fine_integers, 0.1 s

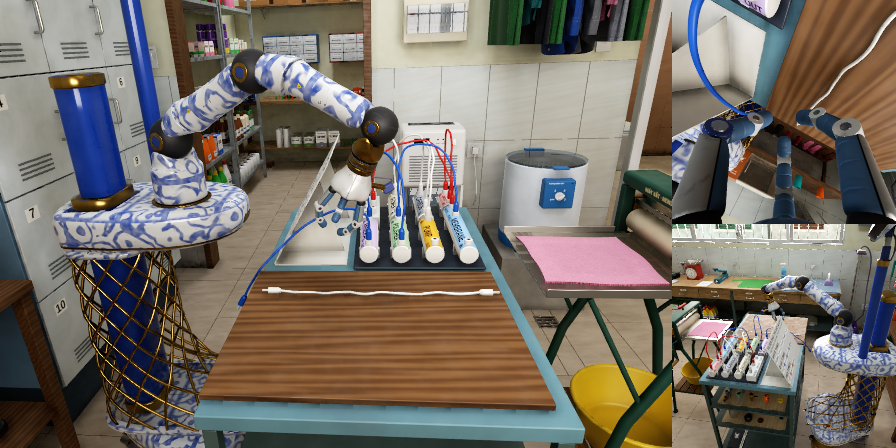R 502 -213 963, -41 19 -89, -13 -98 -15, 32, tips 0 -24 146, 21 12 146, -20 12 146. Base. Camera 598 -1170 1345, -9 92 -37, 100 8 -4
50192,-21261,96346,-28916,1434,6429,3162,0,-2362,14621,2121,1194,14646,-2030,1180,14610,0,0,0

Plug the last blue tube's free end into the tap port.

45706,-23883,95986,-29457,-3426,5803,3168,0,-2363,14618,2126,1208,14642,-2043,1188,14607,-7,-1,-1
